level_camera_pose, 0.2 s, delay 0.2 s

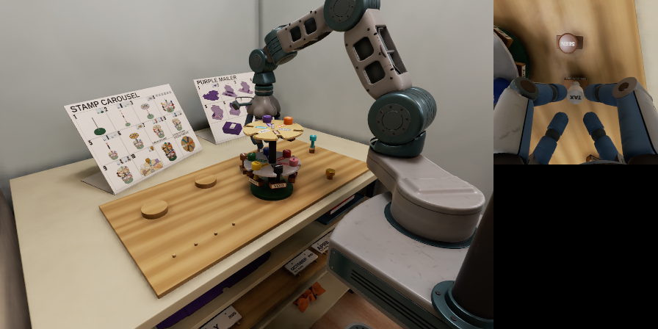R 51 342 897, 0 100 0, 41 0 91, 38, tips 0 -29 157, 28 0 157, 0 28 158, -28 0 157. Base. Camera 452, -1 43 90, 100 2 0
R513585474500600500541500591038t500500500i500500500m500500500r500500500 B500500500

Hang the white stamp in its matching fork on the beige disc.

R513593474500600500541500591038i501500500r499500500
